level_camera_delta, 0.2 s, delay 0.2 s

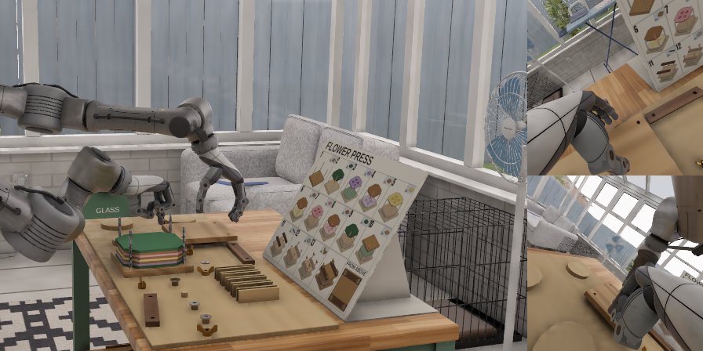R -223 464 1844, 32 91 26, 70 -41 59, 0, tips 23 48 87, 19 52 135, 7 47 80, -11 43 71. L -94 450 1886, -21 96 -19, -91 -26 -34, 70, tips 12 -8 134, 25 -94 135, 6 -94 135, -11 -95 131. Base. Camera 526, 1 19 98, 100 -3 0

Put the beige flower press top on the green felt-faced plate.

R502508501501500500500t500500500i500500500m500500500r500500500 L500509499500500500501t500500500i500500500m500500500r500500500 B500500500
